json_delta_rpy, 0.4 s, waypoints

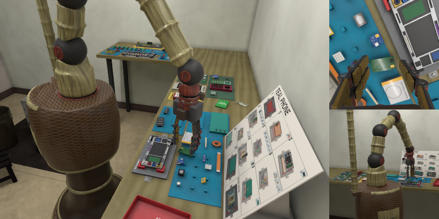R 314 -469 53, 0 -1 -100, -42 91 -1, 63. Camera -65 -991 577, 42 75 -51, 88 -48 2

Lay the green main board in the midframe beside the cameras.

{"arm": {"position": {"x": 13.4, "y": 3.2, "z": -8.0}, "rotation": {"roll": 0.5, "pitch": 0.1, "yaw": 7.9}}}
